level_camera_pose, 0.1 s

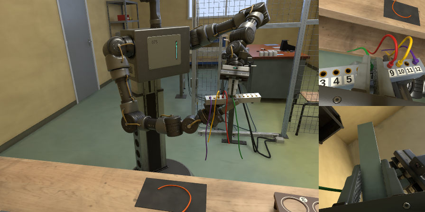R 290 319 843, 84 -54 -11, -3 -25 97, 30. L 274 287 832, -27 68 -68, -95 -9 29, 7. Camera 494, -2 36 93, 100 5 0
R572580461584446489497475597030 L569572458473568432405491529007

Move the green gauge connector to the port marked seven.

R573578461583446489496476597000 L569573458473569433405491529000
